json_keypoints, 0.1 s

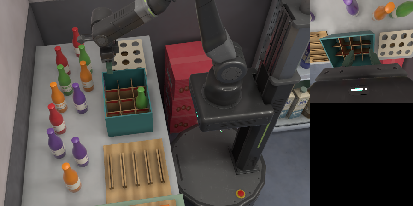R 504 -104 222, 0 0 -100, 0 -100 0, 46. Base. Camera 453 873 1238, -8 -60 -79, -99 14 0
{"arm": {"points": [504.1, -104.1, 341.6, 503.8, -70.5, 221.8, 503.8, -136.7, 221.5]}, "base": [0.0, 0.0, 0.000]}

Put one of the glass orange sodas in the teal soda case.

{"arm": {"points": [543.5, -135.3, 336.9, 543.8, -102.3, 216.9, 543.9, -168.5, 216.9]}, "base": [-0.2, -0.1, 0.000]}
